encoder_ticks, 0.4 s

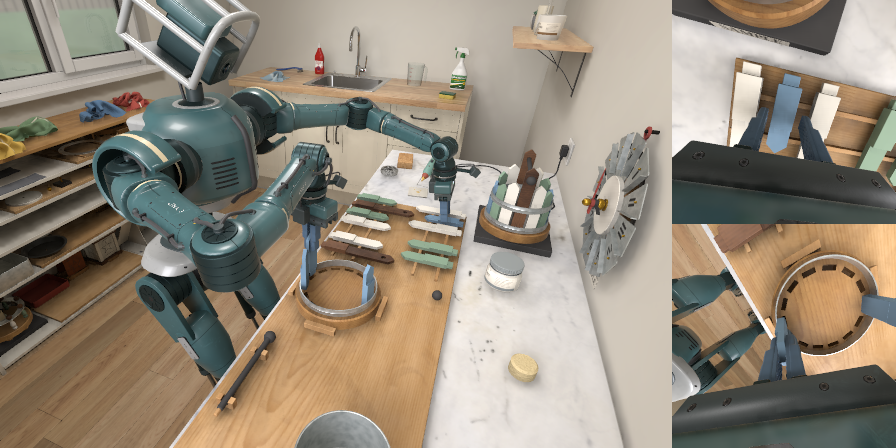R joints 88 26 -83 121 93 -96 18, 331 -49 1001, -1 0 -100, 97 -23 -1, 7. L joints 87 49 -97 68 88 -71 20, 592 373 912, 17 1 -98, 0 -100 -1, 43. Torso joints 405. Base. Camera 637 -705 1501, -30 80 -53, 93 36 2
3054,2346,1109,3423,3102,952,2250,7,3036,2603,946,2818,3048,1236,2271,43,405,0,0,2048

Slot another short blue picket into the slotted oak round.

3048,2348,1101,3429,3088,956,2256,0,3024,2600,946,2815,3044,1248,2272,43,405,0,0,2048
